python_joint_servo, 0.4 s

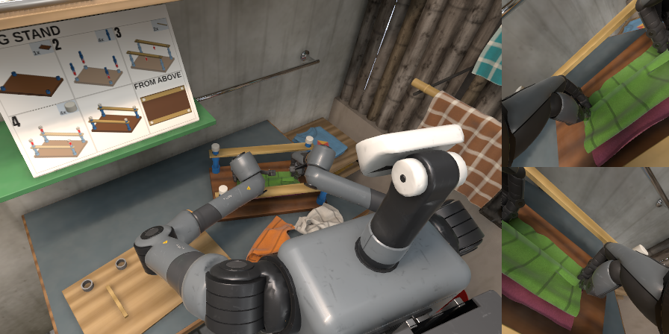R joints 19 43 -38 110 13 -73 59, 585 -200 849, 4 -1 -100, 99 -14 4, 0, tips 15 39 122, 24 49 125, 6 49 124, -13 48 121. L joints 49 33 -66 95 23 -63 62, 616 -7 848, 4 -1 -100, -96 26 -4, 0, tips 17 -47 122, 25 -59 124, 6 -55 125, -13 -51 121. Torso joints 655. Base. Camera -119 312 1730, 64 -30 -71, -36 -93 7
right.servo_j([0.337, 0.745, -0.664, 1.922, 0.218, -1.279, 1.028])
right.gripper.move(0.000)
right.move_thumb(0.015, 0.039, 0.122)
right.move_index(0.024, 0.049, 0.125)
right.move_middle(0.006, 0.049, 0.124)
right.move_ring(-0.013, 0.048, 0.121)
left.servo_j([0.852, 0.573, -1.159, 1.652, 0.408, -1.096, 1.079])
left.gripper.move(0.000)
left.move_thumb(0.017, -0.047, 0.122)
left.move_index(0.025, -0.059, 0.124)
left.move_middle(0.006, -0.055, 0.125)
left.move_ring(-0.013, -0.051, 0.121)
torso.move(0.655)
base.move(0.000, 0.000, 0.000)

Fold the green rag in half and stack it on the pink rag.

right.servo_j([0.339, 0.746, -0.660, 1.927, 0.241, -1.296, 1.020])
right.move_thumb(0.021, 0.065, 0.110)
right.move_index(0.023, 0.031, 0.116)
right.move_middle(0.006, 0.042, 0.120)
left.servo_j([0.856, 0.572, -1.157, 1.653, 0.432, -1.109, 1.069])
left.move_thumb(0.021, -0.072, 0.109)
left.move_index(0.023, -0.045, 0.119)
left.move_middle(0.006, -0.044, 0.121)
